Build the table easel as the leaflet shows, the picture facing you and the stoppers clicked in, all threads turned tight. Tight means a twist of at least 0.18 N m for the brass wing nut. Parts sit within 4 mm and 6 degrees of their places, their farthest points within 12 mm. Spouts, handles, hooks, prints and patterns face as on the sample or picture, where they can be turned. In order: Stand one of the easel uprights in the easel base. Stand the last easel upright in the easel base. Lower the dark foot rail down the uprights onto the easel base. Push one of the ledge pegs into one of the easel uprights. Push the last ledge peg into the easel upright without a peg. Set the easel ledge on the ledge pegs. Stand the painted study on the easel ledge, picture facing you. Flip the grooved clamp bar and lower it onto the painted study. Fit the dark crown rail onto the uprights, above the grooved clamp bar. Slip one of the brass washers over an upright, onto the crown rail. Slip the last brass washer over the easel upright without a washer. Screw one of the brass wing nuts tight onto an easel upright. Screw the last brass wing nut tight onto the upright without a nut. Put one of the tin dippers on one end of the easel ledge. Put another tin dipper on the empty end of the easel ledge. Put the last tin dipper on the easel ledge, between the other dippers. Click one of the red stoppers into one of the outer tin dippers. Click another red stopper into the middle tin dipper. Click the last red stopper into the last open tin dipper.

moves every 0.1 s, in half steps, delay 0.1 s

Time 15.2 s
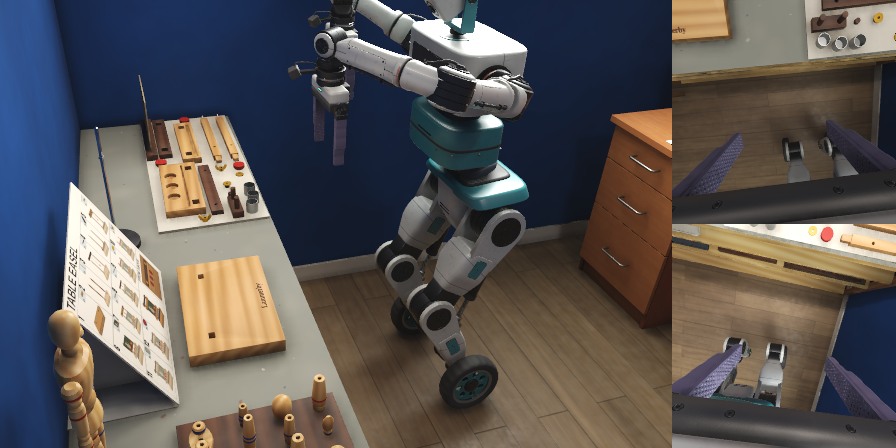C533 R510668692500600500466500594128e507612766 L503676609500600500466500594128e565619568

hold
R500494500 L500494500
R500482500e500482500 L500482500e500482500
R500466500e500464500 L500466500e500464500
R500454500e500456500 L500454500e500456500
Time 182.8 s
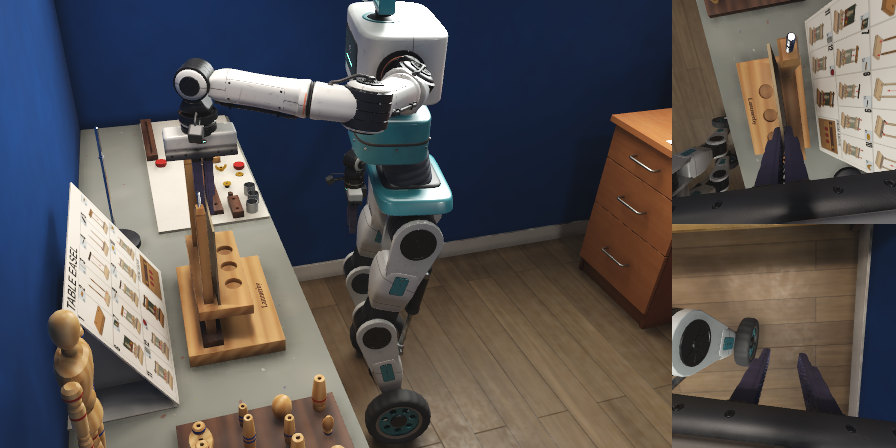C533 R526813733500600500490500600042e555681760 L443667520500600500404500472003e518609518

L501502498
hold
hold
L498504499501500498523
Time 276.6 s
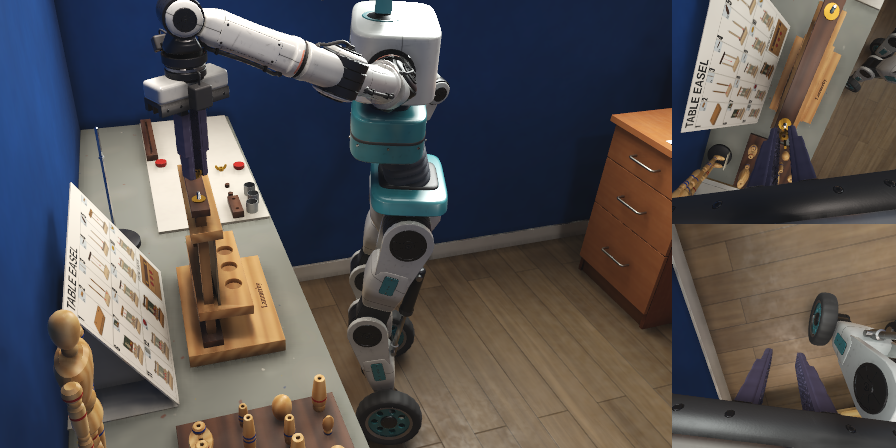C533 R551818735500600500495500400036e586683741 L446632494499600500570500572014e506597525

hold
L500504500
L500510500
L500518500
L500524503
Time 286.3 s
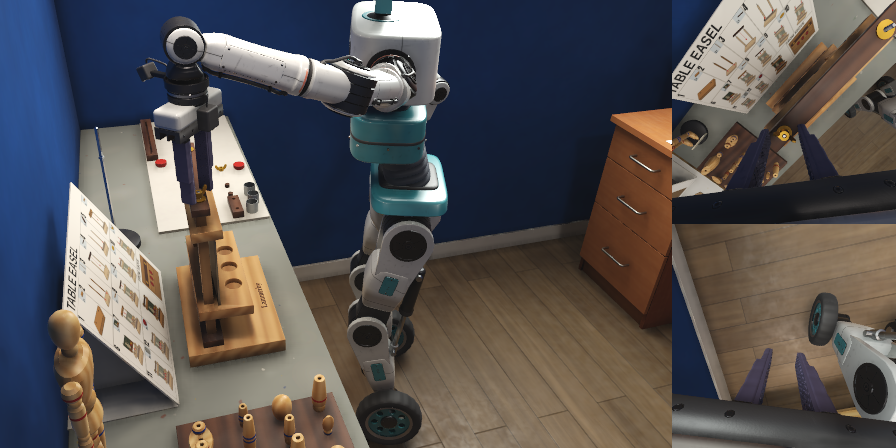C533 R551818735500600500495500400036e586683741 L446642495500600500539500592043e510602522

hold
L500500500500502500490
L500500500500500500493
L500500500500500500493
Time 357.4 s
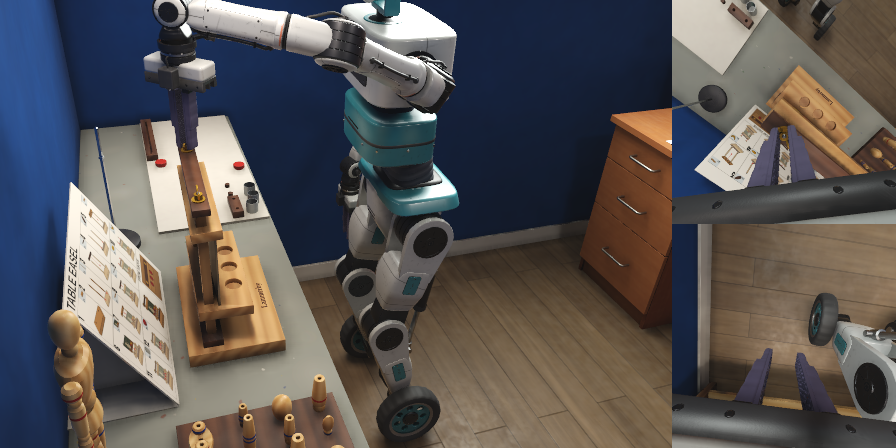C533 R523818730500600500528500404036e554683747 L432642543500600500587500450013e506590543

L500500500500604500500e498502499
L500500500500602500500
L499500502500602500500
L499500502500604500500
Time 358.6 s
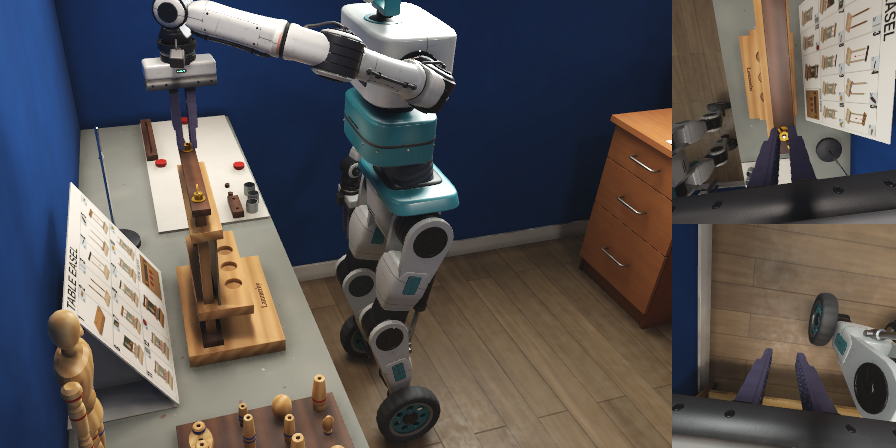C533 R523818730500600500528500404036e554683747 L432642542500600499403500475013e505594541

L499498504501604498500
L499498504501604498500
L502498504501602498500
L502498504501602498500
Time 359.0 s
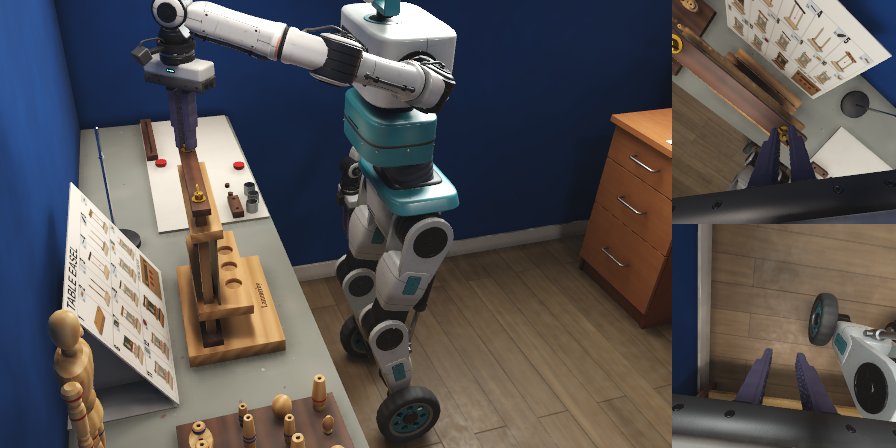C533 R523818730500600500528500404036e554683747 L432642542500600499414500551013e504596540

L500498503501600498500
L500498503501584498500
L500498503500562500500
L500498503500534500500
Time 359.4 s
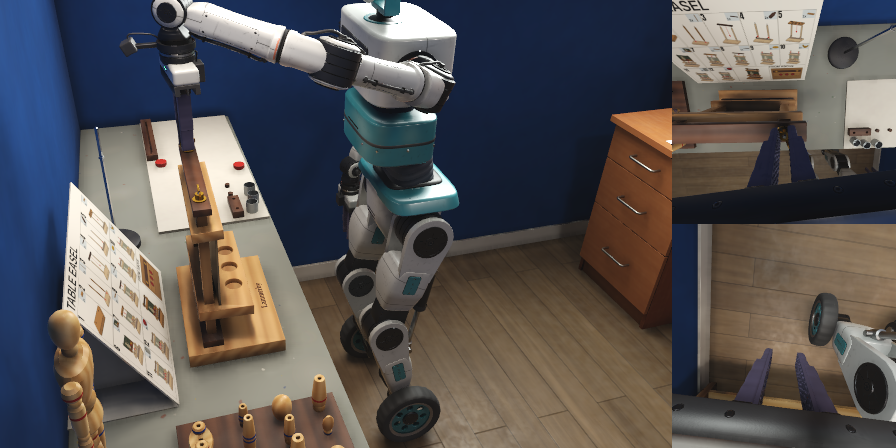C533 R523818730500600500528500404036e554683747 L432642542500600500465500594013e504597540

hold
hold
L502498501500500500530
hold
hold
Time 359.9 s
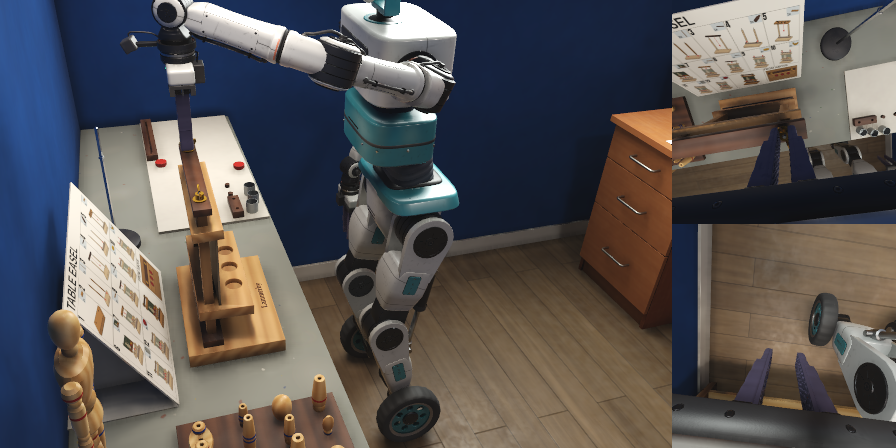C533 R523818730500600500528500404036e554683747 L432642543500600500474500597013e504597540

hold
hold
hold
L498502499500496500500
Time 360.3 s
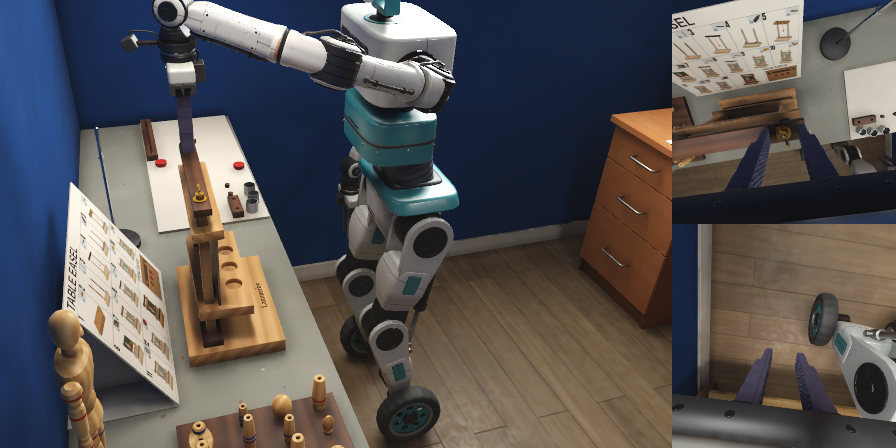C533 R523818730500600500528500404036e554683747 L432642543500600500474500597043e504597540

L500502500500476500500e498492503
L500500500500452500500
L500498500500426500500
L500500500500406500500
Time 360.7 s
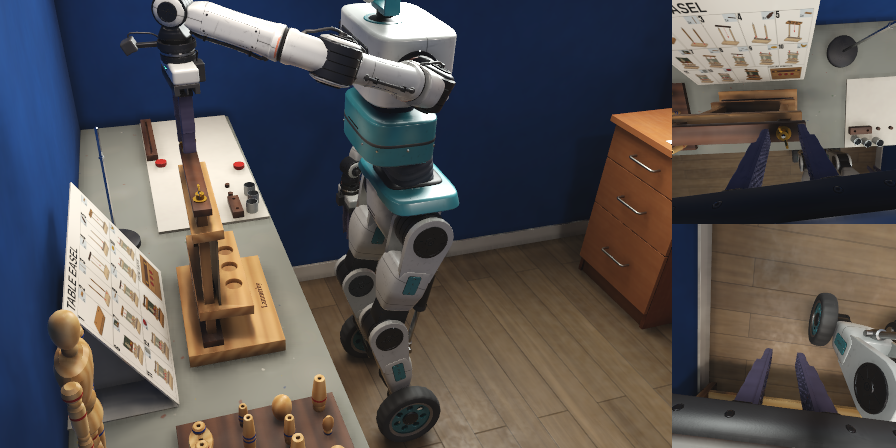C533 R523818730500600500528500404036e554683747 L432642543500600499457500590043e504596540

L500502500500398500500
L500500500500398500500
L500500500500398500500
L500500500500396500500e505490504
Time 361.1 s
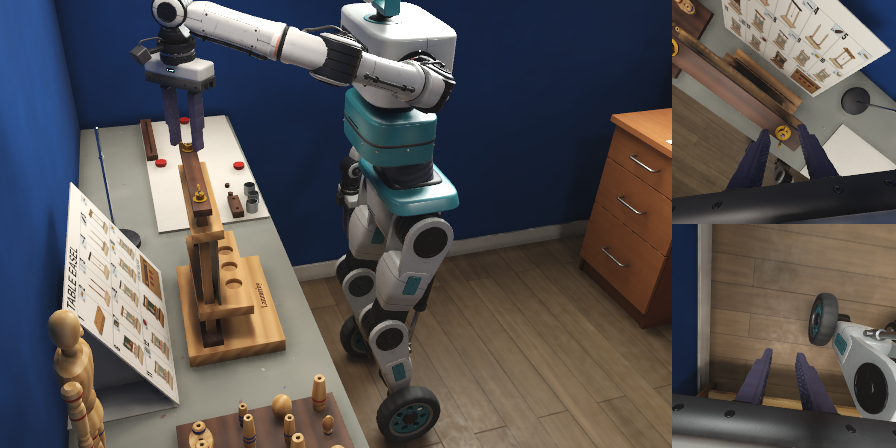C533 R523818730500600500528500404036e554683747 L432642543500600499407500537043e504596541

L500500500500396500500
L500498500499398502500
L500500500499398502500
L500500500502400501500
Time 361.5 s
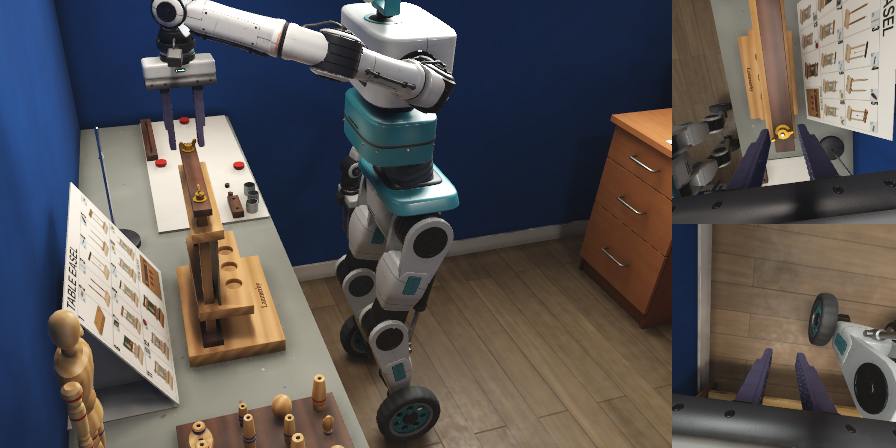C533 R523818730500600500528500404036e554683747 L432642543500600499409500460043e505594541

L500500500502416501500
L498500499500438500500
L500500500500466500500
hold
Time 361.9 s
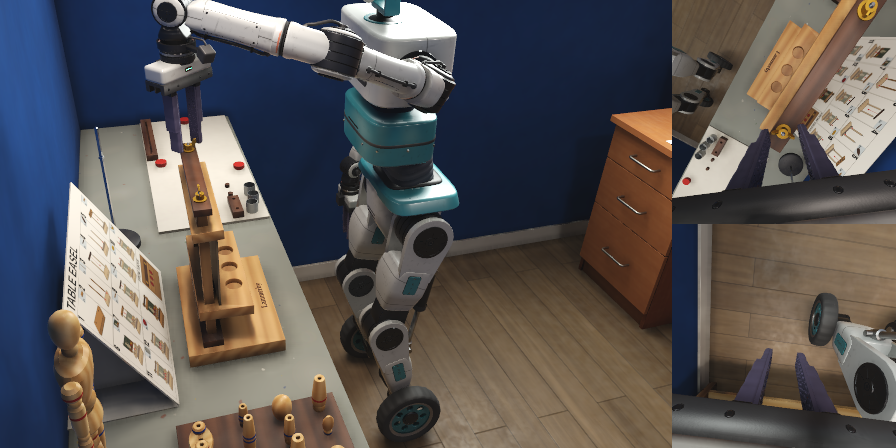C533 R523818730500600500528500404036e554683747 L432642543500600500450500413043e505593541

hold
L500500500500500500495
hold
hold
hold
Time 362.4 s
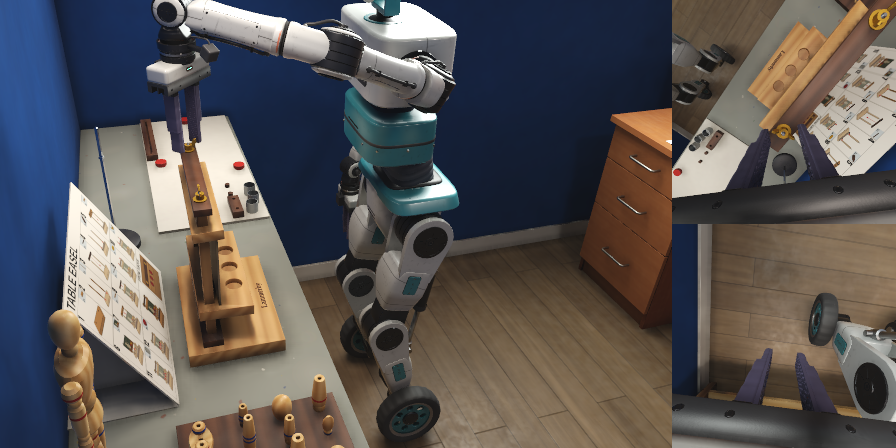C533 R523818730500600500528500404036e554683747 L432642543500600500455500411043e505593541

L500500500500502500495
hold
L500500500500500500495
hold
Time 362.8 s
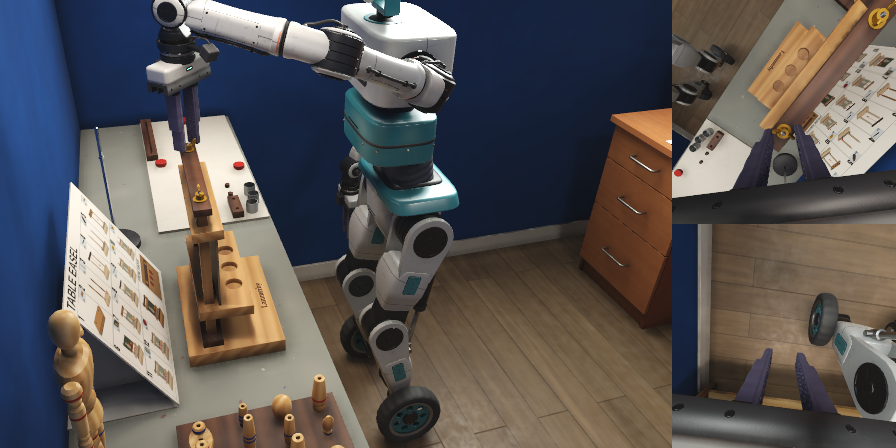C533 R523818730500600500528500404036e554683747 L432642543500600500454500411033e505593541

L501500498500500500495
hold
L500500500500500500495
hold
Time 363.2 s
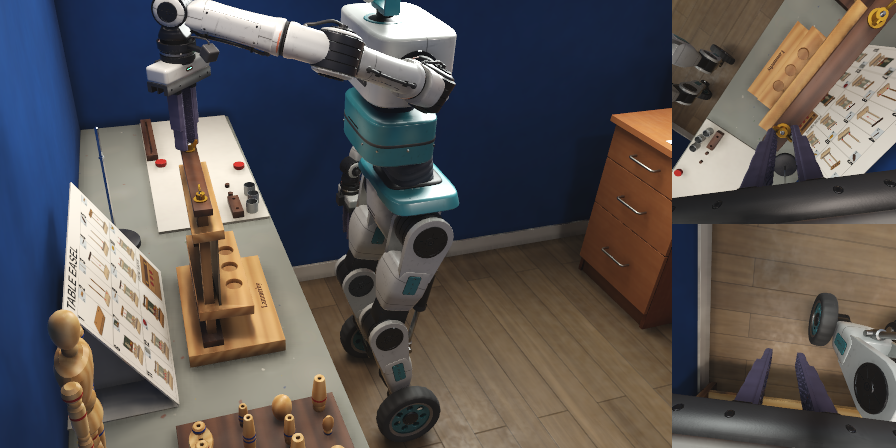C533 R523818730500600500528500404036e554683747 L432642543500600500454500411023e505593541

L500500500500500500495
hold
L501500498500500500496
hold
L498500499500502500496
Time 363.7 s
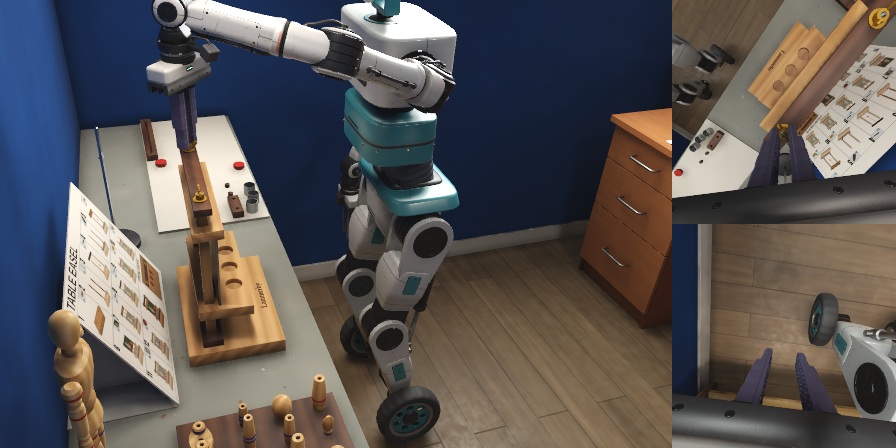C533 R523818730500600500528500404036e554683747 L432642543500600500454500411013e505593541

L498500499498518499500
L501500498498538499500
L501500498500560500500
L501500498500574500500
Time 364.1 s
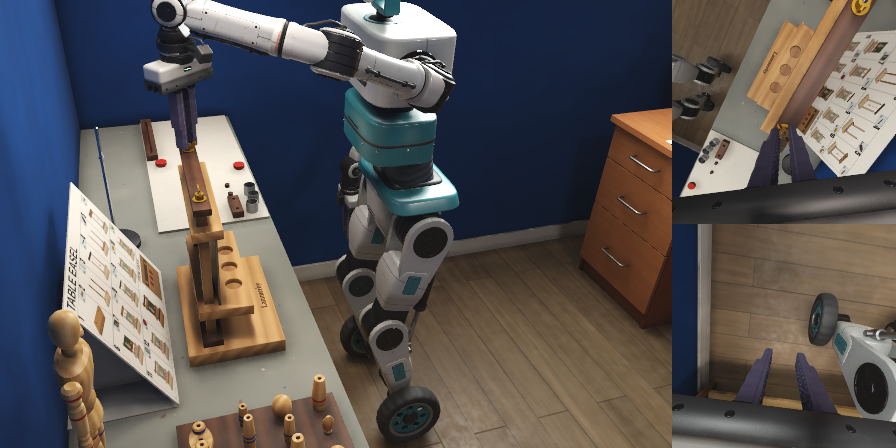C533 R523818730500600500528500404036e554683747 L432642543500600500437500422013e505594541

L500500497500580500500e503500500
L500500497500580500500
L500500497500580500500
L500500497500580500500
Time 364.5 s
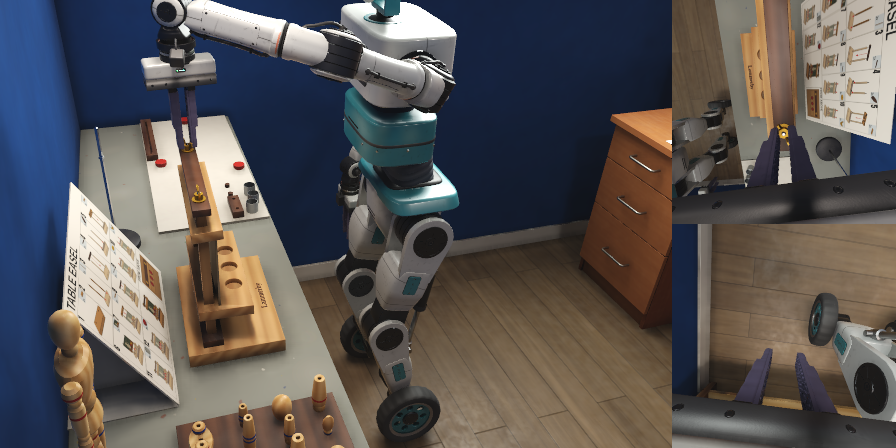C533 R523818730500600500528500404036e554683747 L432642543500600500404500472013e505594541

L501500498499568502500
L501500498499550502500
L500500500500530500500
L498500499
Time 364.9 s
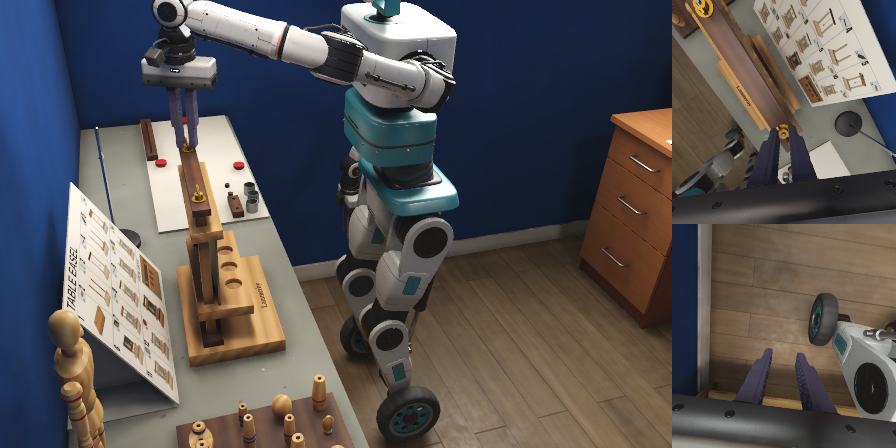C533 R523818730500600500528500404036e554683747 L432642543500600500401500514014e505595540

hold
hold
L501500498499504502521
hold
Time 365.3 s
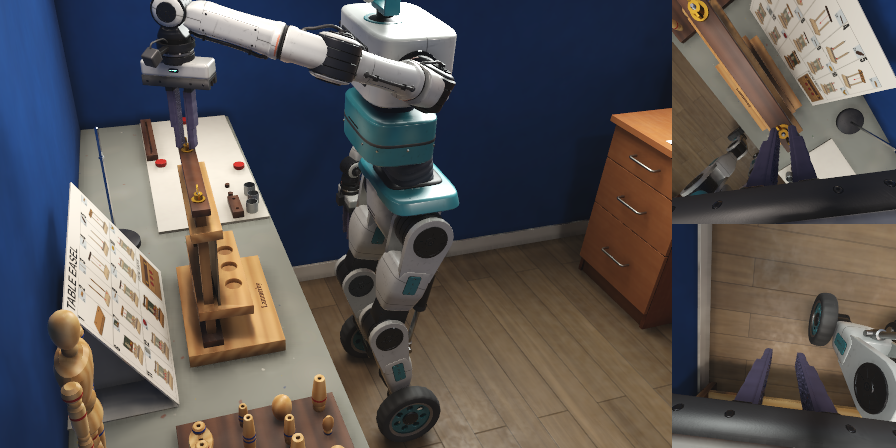C533 R523818730500600500528500404036e554683747 L432642543500600500401500516014e504595541

hold
hold
hold
hold
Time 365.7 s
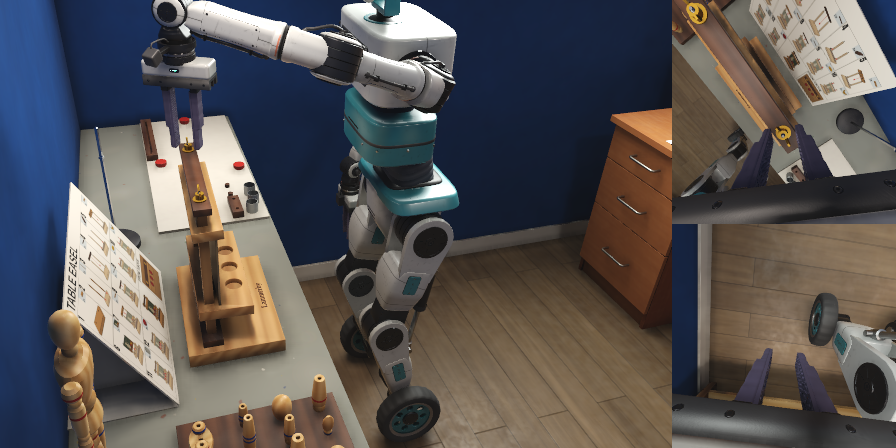C533 R523818730500600500528500404036e554683747 L432642543500600500401500517035e505595540

L499498502500500500500
L499492502
L500484503
L501476508500504500500
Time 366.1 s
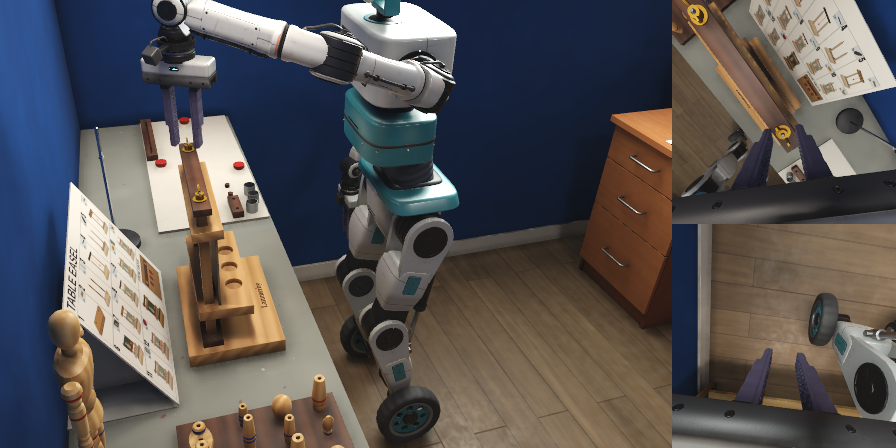C533 R523818730500600500528500404036e554683747 L432641543500600500401500517035e504595541

L503472520499510502507
L506484536498518503500
L509498552498524506500
L511514563498530506500
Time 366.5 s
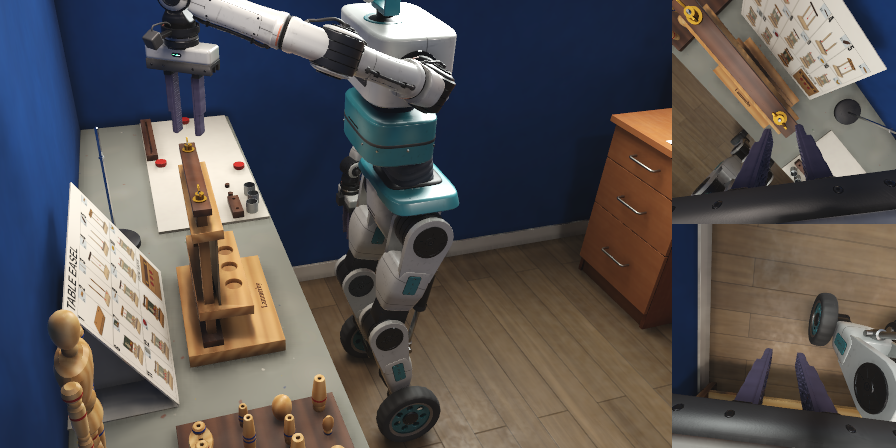C533 R523818730500600500528500404036e554683747 L433637549498600499404498527043e505593542

L512526571498534506500e516498485
L513532577500536507500
L512530578500536507500
L513530577500536507500
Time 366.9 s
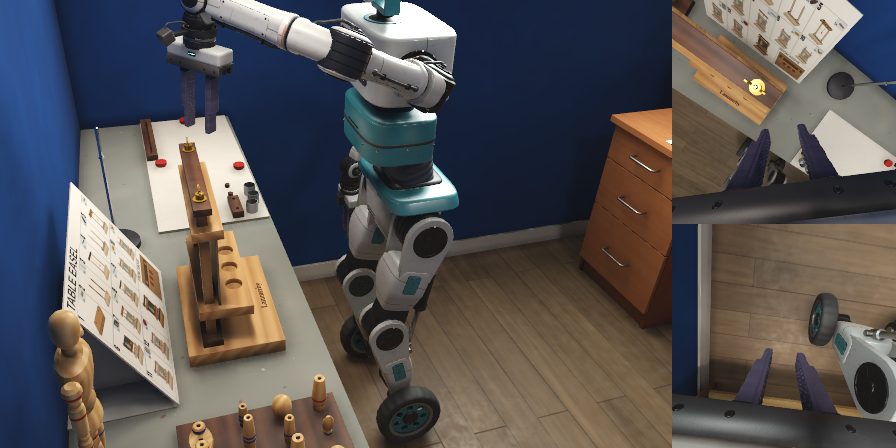C533 R523818730500600500528500404036e554683747 L436642565492600498414494551042e509592538

L512530578498536506500
L513530577498536506500
L512530578500536507500
L513530577500536507500
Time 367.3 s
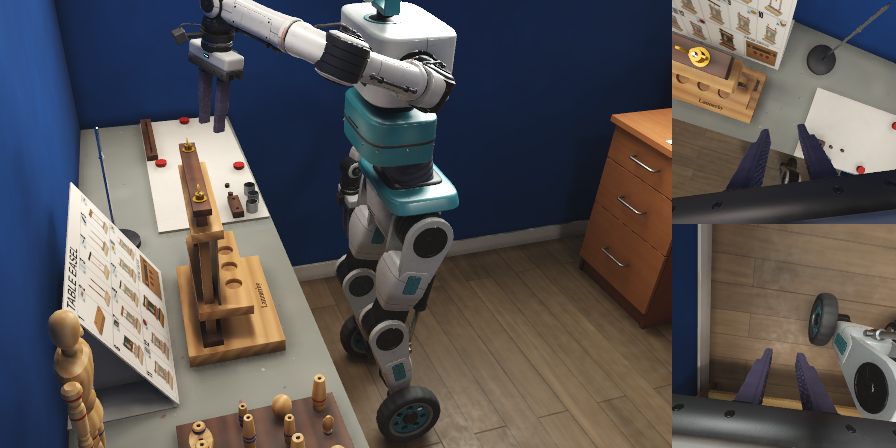C533 R523818730500600500528500404036e554683747 L438649582486599499432491573042e507594538

L513530577498536506500e487500515
L512528578497536508500
L512528578498536509500
L513532577500536507500
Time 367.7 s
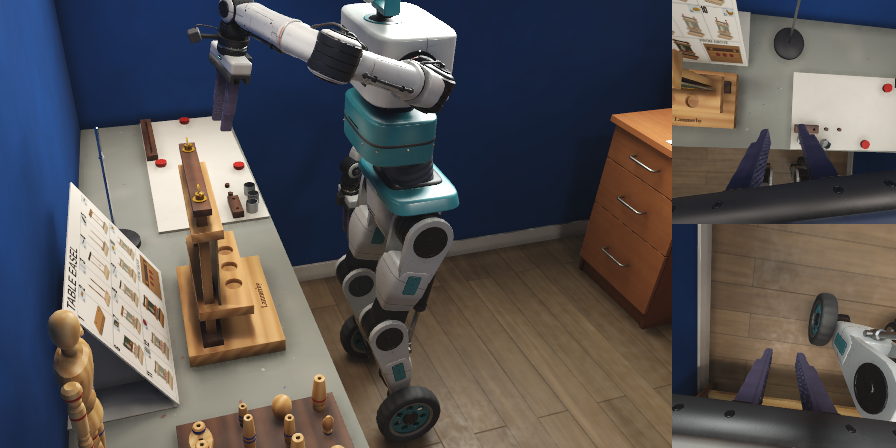C533 R523818730500600500528500404036e554683747 L441656600480598502456490589042e504595541

L511534573500536507500
L512542568498536506500
L510550560498536506500
L508560553500536507500
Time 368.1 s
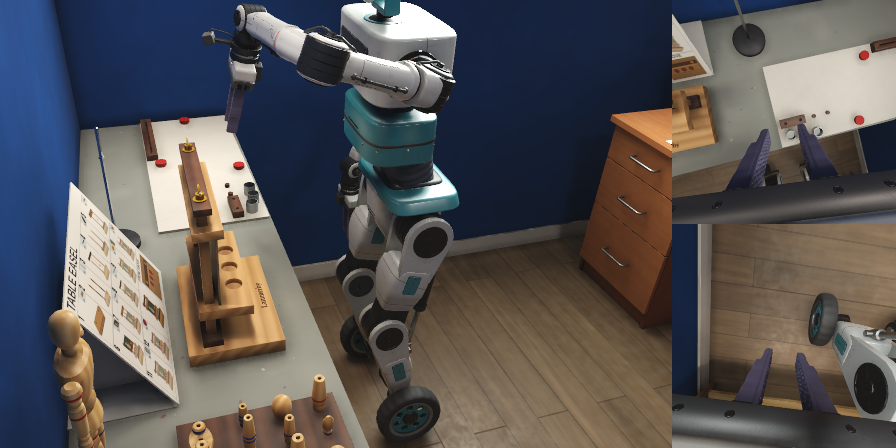C533 R523818730500600500528500404036e554683747 L443664615476597506483490598042e499598546

L507566548498536509500
L507570545498536509500e481528513
L508570543497536508500
L508570543498536506500
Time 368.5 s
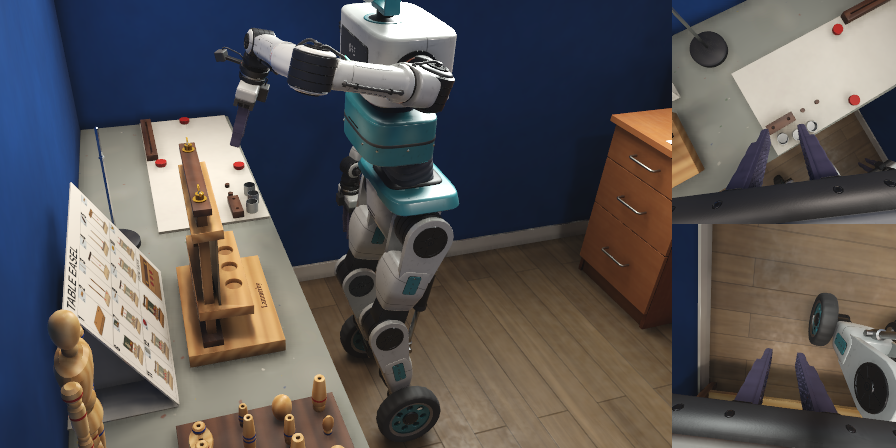C533 R523818731500600500528500404036e554683747 L445679626473596512511491599042e494604549

L507572545500536507500
L508572543498536509500
L508570543498536509500
L510570544498536509500
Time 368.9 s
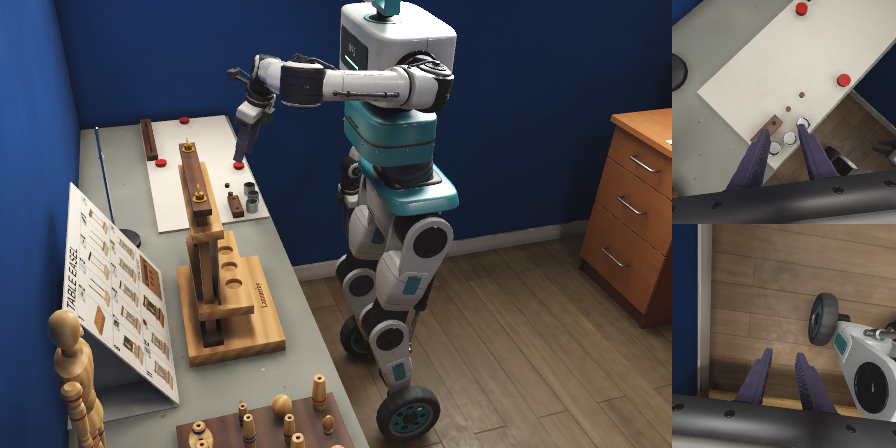C533 R523818730500600500528500404036e554683747 L447695636472594518539494592042e489613554

L508568543497534508500
L506562539498532506500
L505554534499528504500
L505538524499518504500
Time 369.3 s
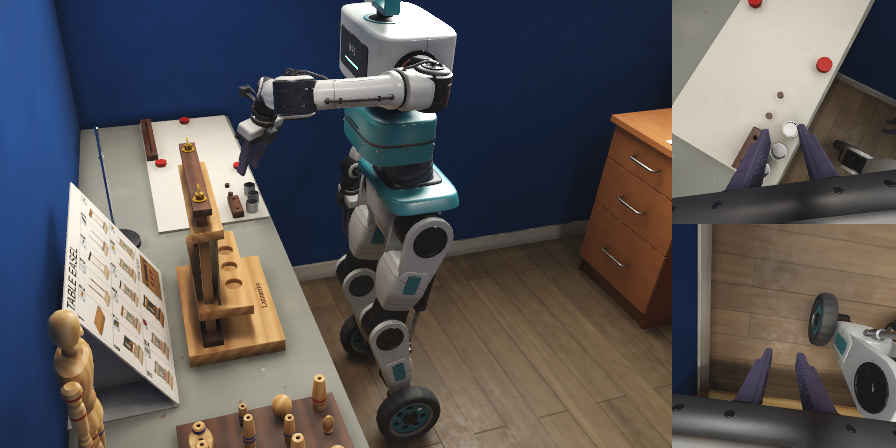C533 R523818730500600500528500404036e554683747 L448708644472593523559498580042e485622560

L505522514500510503500
L501510506
L500502500500502500500
L500498500
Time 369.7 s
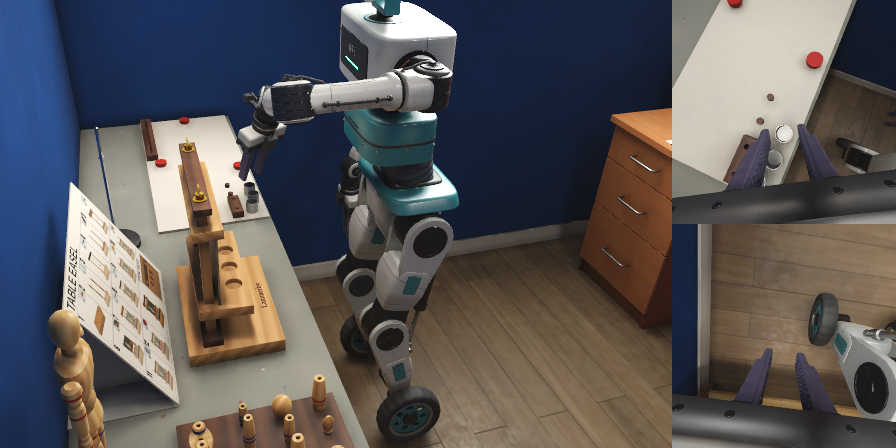C533 R523818730500600500528500404036e554683747 L449714648473593525567500574042e484625562

hold
L500500500
L500504500
L500512500
L498522499
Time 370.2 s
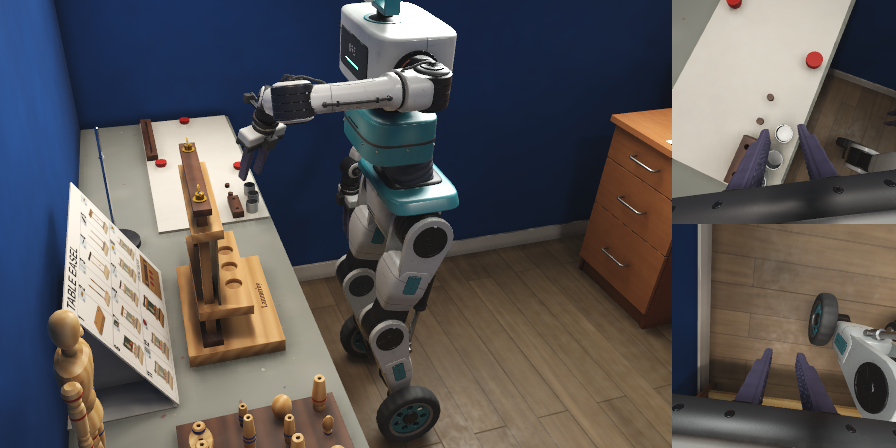C533 R523818730500600500528500404036e554683747 L449715648473593525567500574042e484625562

L497530500
L497534500
L498532499
L498522499
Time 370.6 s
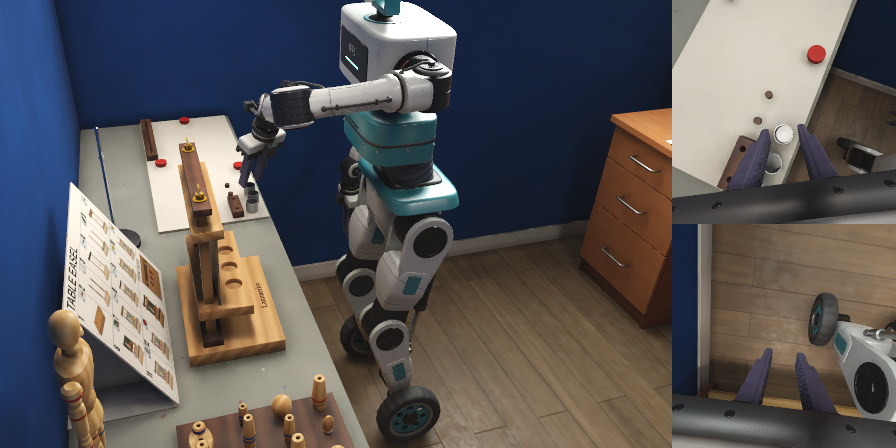C533 R523818730500600500528500404036e554683747 L448721648473593525567500574042e484629563

L500514500
hold
L500502500
L500500500500498500486
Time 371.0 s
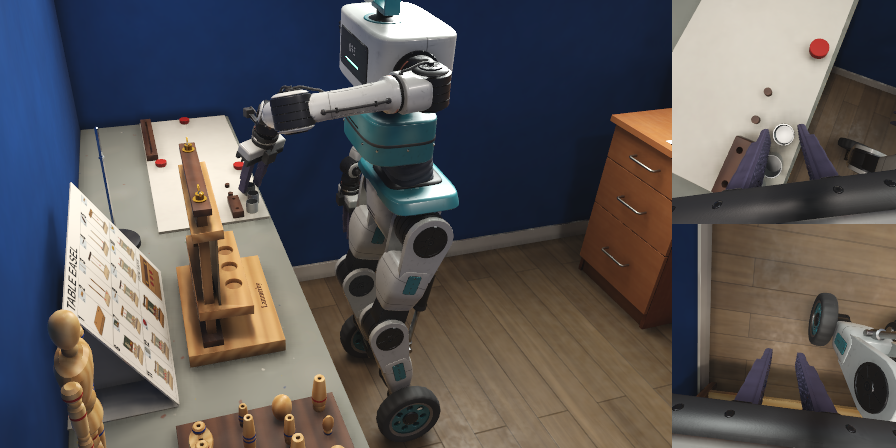C533 R523818730500600500528500404036e554683747 L448724648473593525567500574042e484632564

hold
L500500500
hold
hold
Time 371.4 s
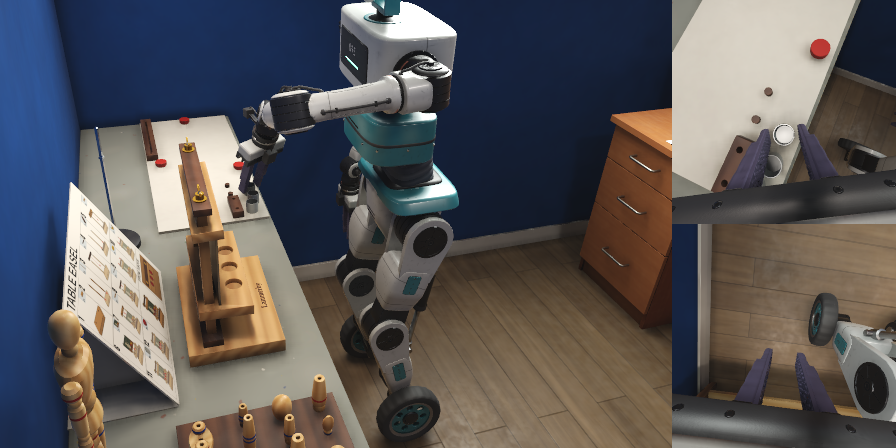C533 R523818730500600500528500404036e554683747 L448724648473593525567500575042e484632564

hold
hold
L500494500500500500497
L500486500
L500472497
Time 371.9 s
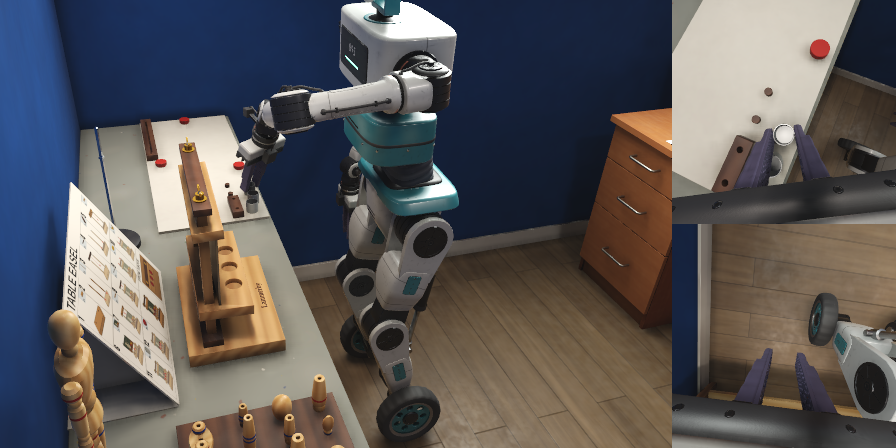C533 R523818730500600500528500404036e554683747 L448723648473593525567500575031e484631564

L500458493e501464488
L501448478500496500500
L501444461500490500500
L502444440500484500500
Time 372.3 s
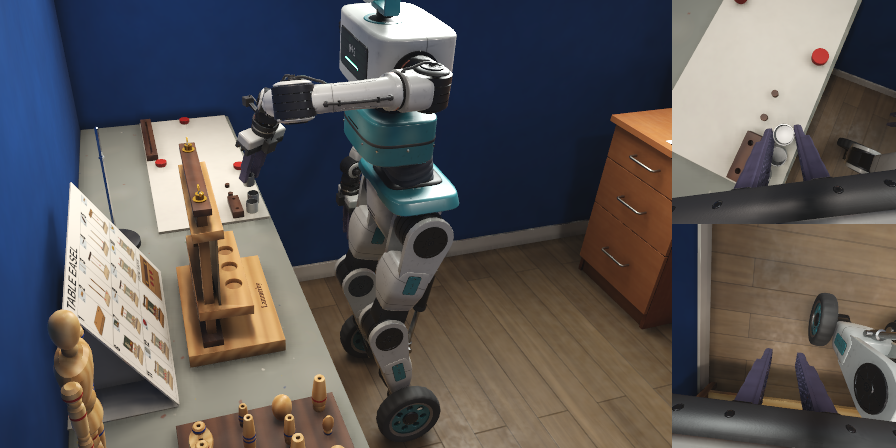C533 R523818730500600500528500404036e554683747 L448714644472593524565500576031e484625561

L504444424500482500500
L504444414500480500500
L504446411500480500500
L504446411500480500500
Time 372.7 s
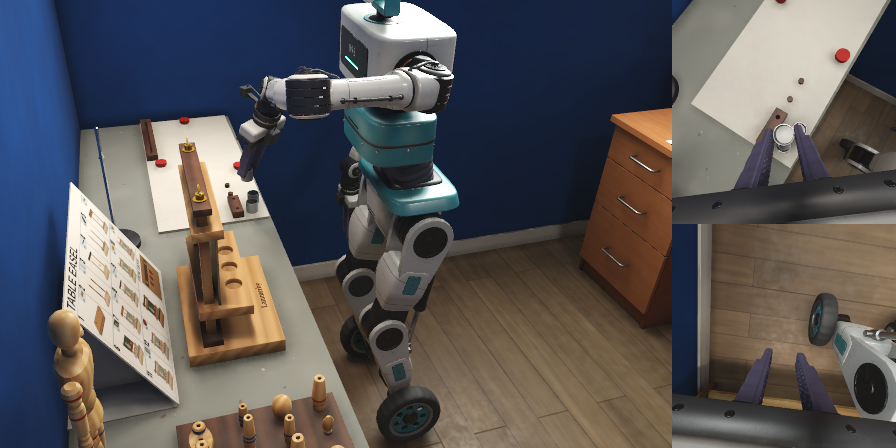C533 R523818730500600500528500404036e554683747 L449701627468593520553500585031e492616547

L505448412498480499500
L505454409498478499500
L504464406498478499500
L504478401500480500500e568490448
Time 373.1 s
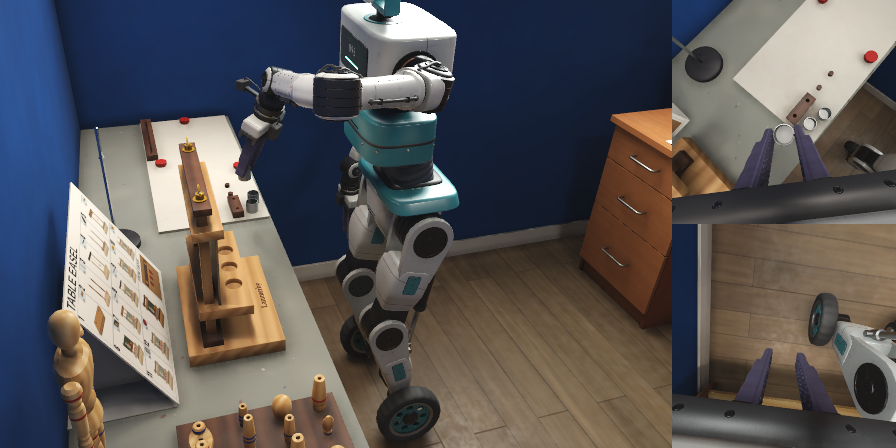C533 R523818730500600500528500404036e554683747 L451690607465593515539500592031e505610533

L504490396500480500500
L506498395498480499500
L506500395498478499500
L506500395500478500500
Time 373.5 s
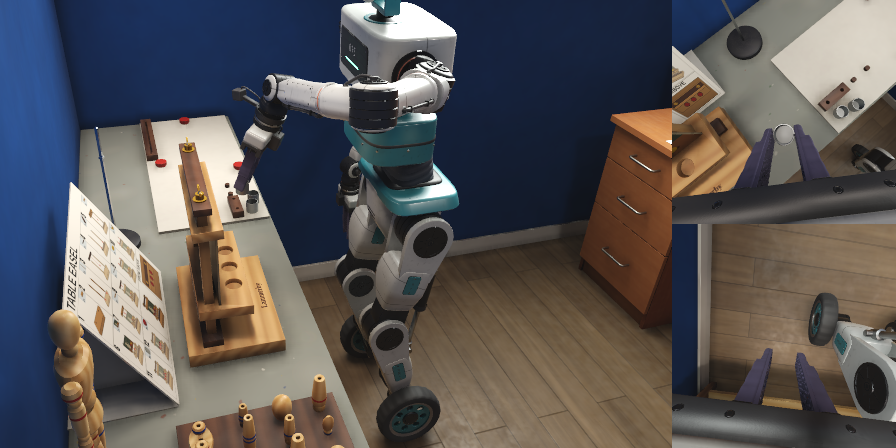C533 R523818730500600500528500404036e554683747 L452688583464593509524500597031e522610521

L506500395500480500500
L506500395498480499500e564510477
L506500395498478499500e560506482
L506500395497478500500
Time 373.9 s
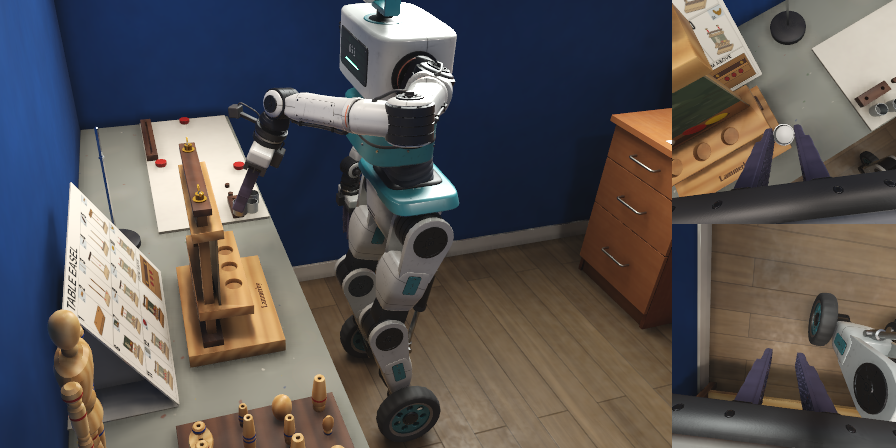C533 R523818730500600500528500404036e554683747 L453688560463593504508499600031e537614515

L507500393497478500500
L506500395500480500500
L506500395500480500500
L507500393498478499500
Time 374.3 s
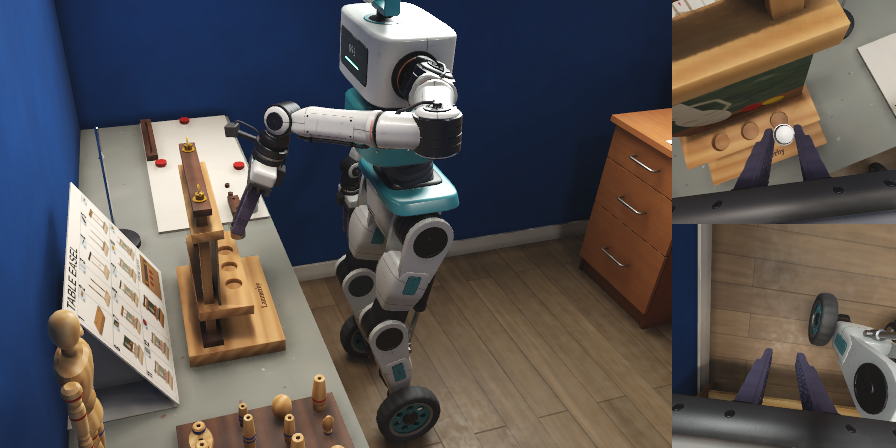C533 R523818730500600500528500404036e554683747 L455688539462593498494500600031e549617512

L507500396498478499500
L504500406499482502500
L504500421499484502500e513502499
L504500444498488499500e507494500
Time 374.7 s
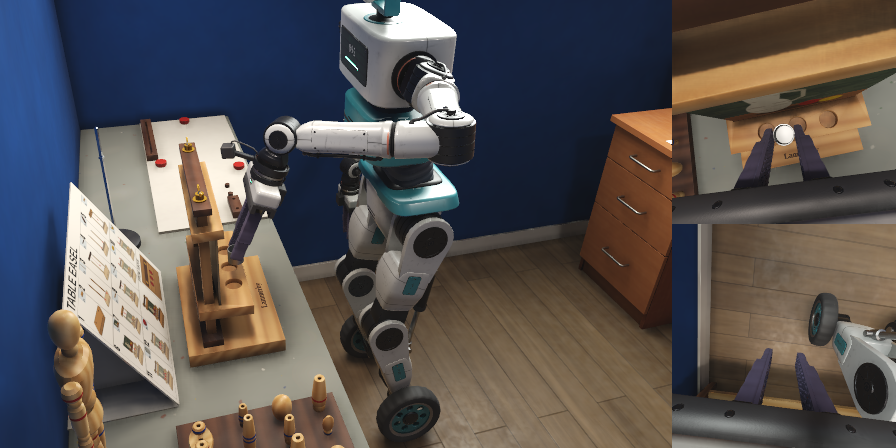C533 R523818730500600500528500404036e554683747 L457688515463593492477499597031e556620511

L502500467498494499500
L499498484499496502500
hold
hold
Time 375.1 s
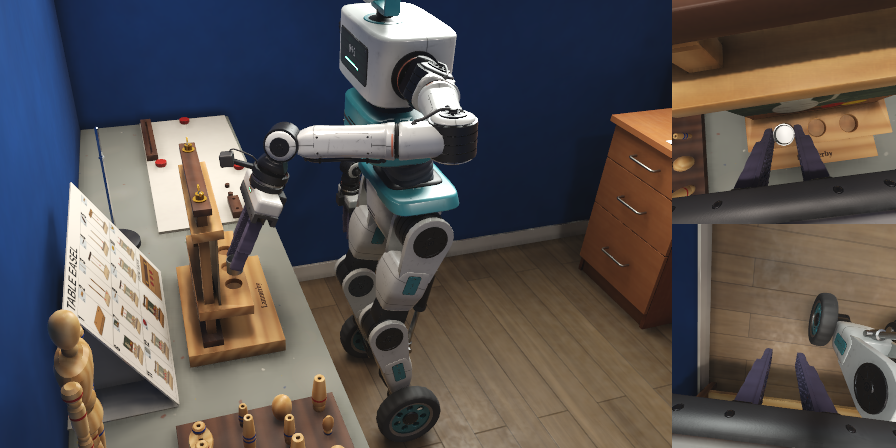C533 R523818730500600500528500404036e554683747 L457688508463593490473500596031e556620511

hold
hold
L500502500
hold
L500502500
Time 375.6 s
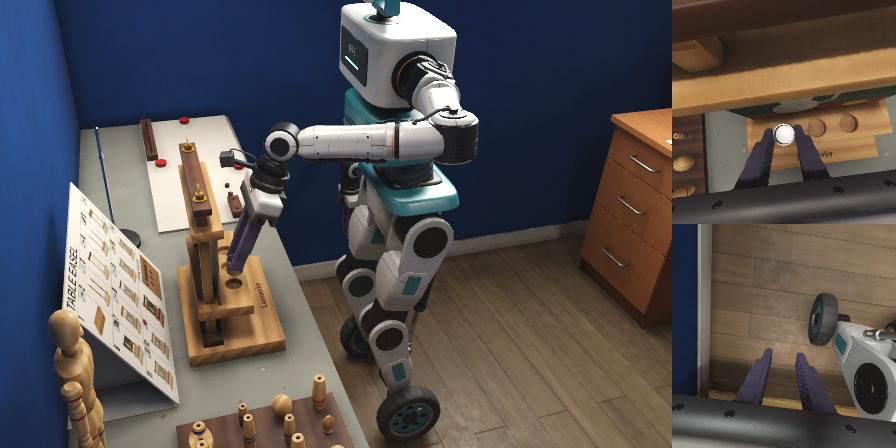C533 R523818730500600500528500404036e554683747 L457688508463592490473500596031e557620511

hold
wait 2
L499506502
L497512500500500497500
L496520499
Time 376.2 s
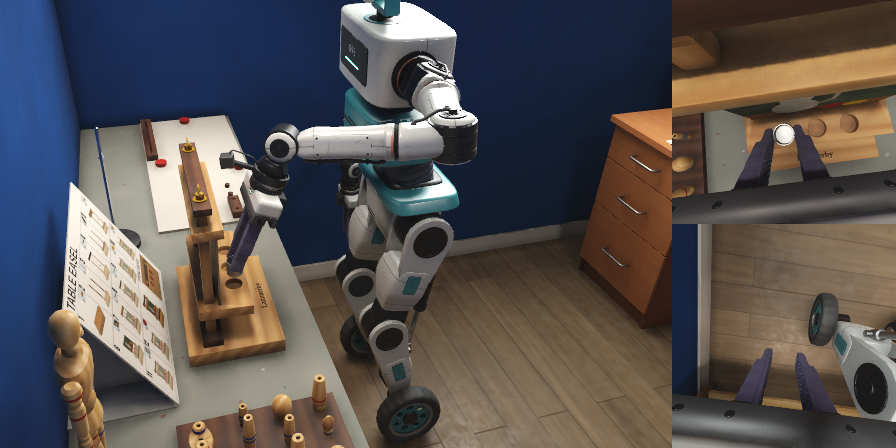C533 R523818730500600500528500404036e554683747 L457689508464593490473500596031e556620511

L496524499501500498500
L497526500501500498500
L497526500
L497522500
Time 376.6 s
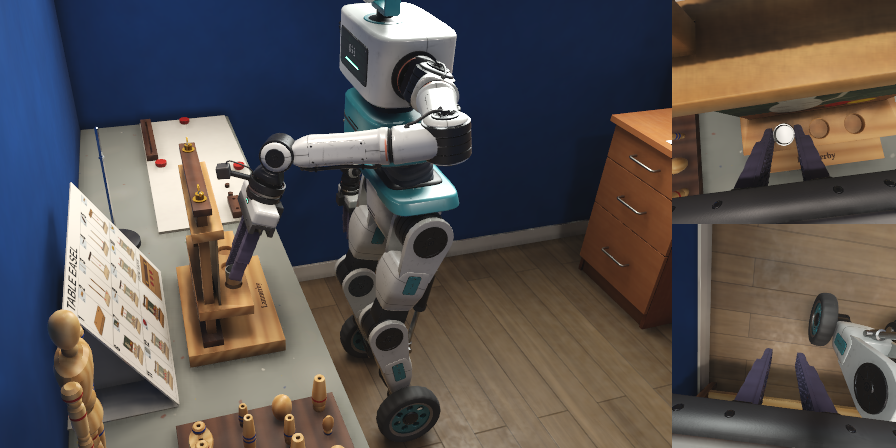C533 R523818730500600500528500404036e554683747 L456695508465593490473500596031e554620511

L500518500
L500514500
L500508500
hold
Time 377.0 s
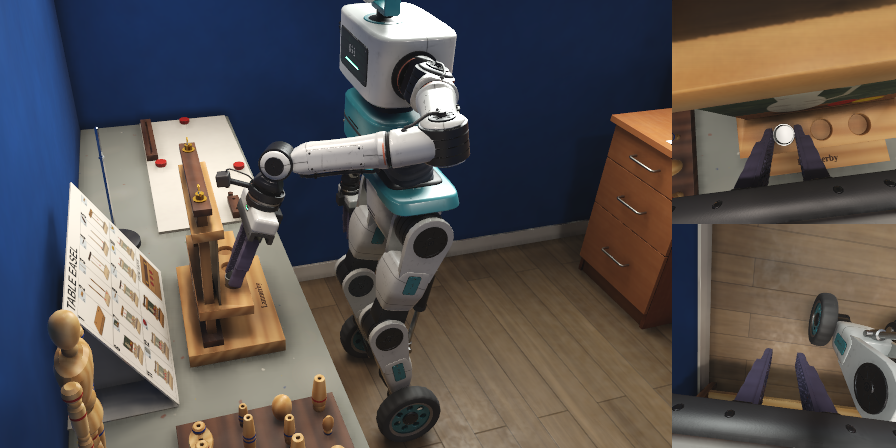C533 R523818730500600500528500404036e554683747 L456698508465593490473500596031e553621511

hold
L500504500501500498512
hold
hold
hold
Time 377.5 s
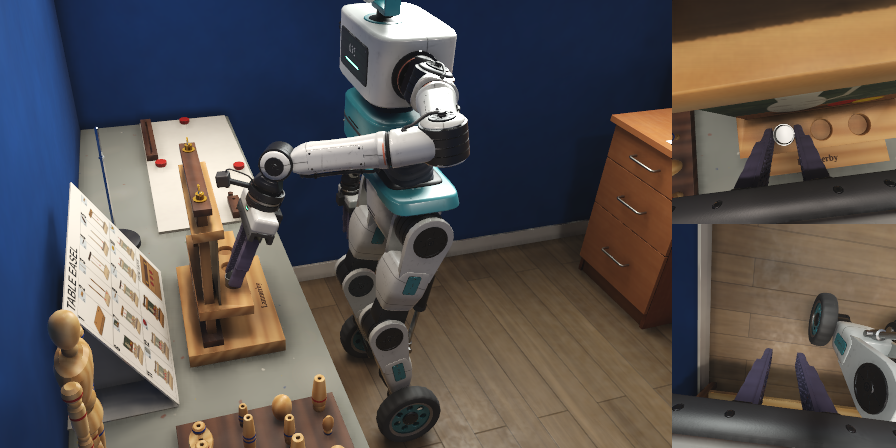C533 R523818730500600500528500404036e554683747 L456698508465593490473500596035e553621511

hold
hold
L502494501
L504488501
